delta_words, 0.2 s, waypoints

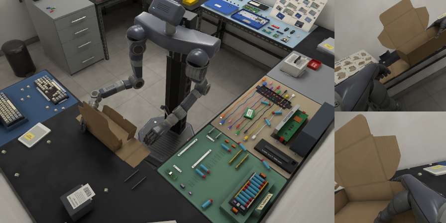R -421 1264 974, 43 43 -79, -71 -38 -59, 96, tips 23 -14 122, 21 107 124, 4 105 125, -12 106 122, -28 104 102. L -61 1280 905, -44 86 -26, 60 50 62, 83, tips 15 2 125, 21 -96 125, 4 -96 125, -12 -97 122, -27 -93 108. Base. Camera 2075, 2 75 66, 100 -3 0

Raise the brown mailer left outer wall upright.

R right 4 down 10 near 2 tipleft 1t484497498i500502499m500500500r500500500l500500500 L left 1 tipaway 0 open 1t500501500i500500500m500500500r500500500l499497498 B500500500
